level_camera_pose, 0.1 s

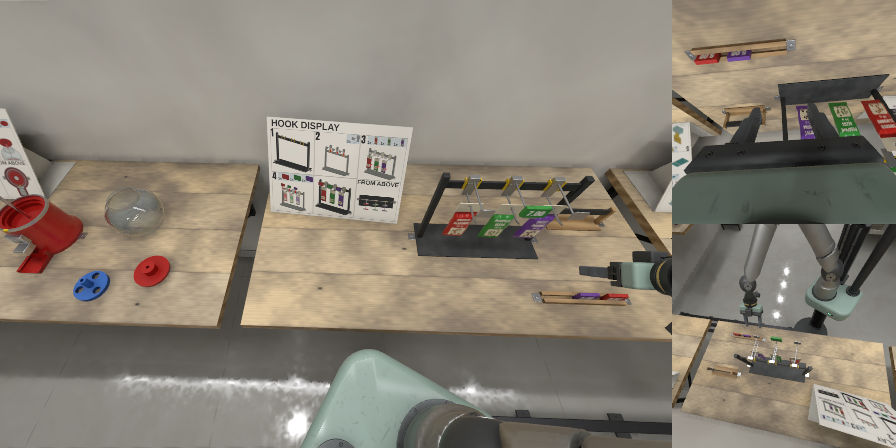R 585 574 268, 0 87 50, -100 -1 3, 66. Base. Camera 773, 0 83 56, 100 0 0
R646644317500587550400499503066 B500500500

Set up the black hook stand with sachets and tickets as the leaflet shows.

R655653316501587550400499503066
